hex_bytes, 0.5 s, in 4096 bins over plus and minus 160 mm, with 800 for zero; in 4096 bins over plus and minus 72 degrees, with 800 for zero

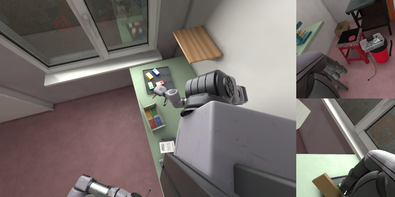R 78 790 352, -2 98 20, -77 -15 62, 0, tips 15 38 124, 21 54 126, 5 52 126, -12 43 56, -28 40 51. L -319 854 -372, -9 100 -1, -78 -6 62, 96, tips 15 12 123, 26 -105 124, 5 -106 125, -16 -106 122, -40 -102 103. Base. Head -74 69. Camera 924, 0 93 36, 100 0 0

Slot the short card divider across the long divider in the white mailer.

9F67497C17CE7D443EFFF800800800800800800800800800800800800800800800800800800800800800000800800800800800800800800800800800800800800800800800800800800
